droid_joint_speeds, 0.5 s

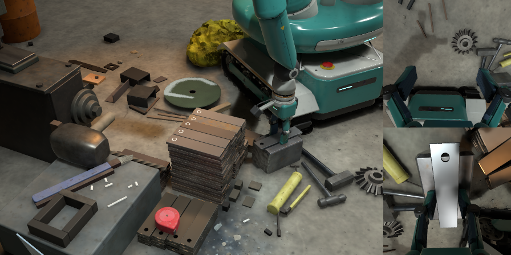R joints 36 59 123 -129 21 -3, 328 -333 102, 0 0 -100, -99 -11 0, 38. L joints -23 70 64 -23 55 37, 571 -39 285, 0 0 -100, 0 -100 0, 96. Torso joints 16. Camera 1208 -979 929, -74 30 -60, 39 92 -3

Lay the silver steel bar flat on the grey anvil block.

[0.01, 0.02, -0.01, -0.01, 0.00, 0.01, 0.44, 0.00, 0.00, 0.00, 0.00, 0.00, 0.00, 0.00, 0.000]
